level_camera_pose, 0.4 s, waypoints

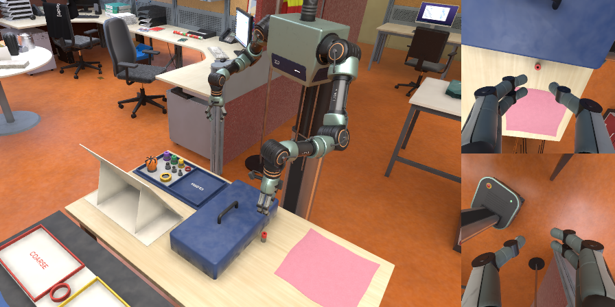R -48 837 1627, 0 100 0, -95 0 32, 40, tips 0 -29 146, 12 28 147, -12 28 147. L 167 788 858, 0 100 0, 50 -1 87, 34, tips 0 26 145, 12 -25 146, -12 -25 146. Base. Camera 966, 2 55 84, 100 -4 0
R488709657500600500405500532040t500500500i500500500m500500500 L542697465500600500550499587034t500500500i500500500m500500500 B500500500

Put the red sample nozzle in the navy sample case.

L542710465500600500550499587030t500498499i500501500m500501499
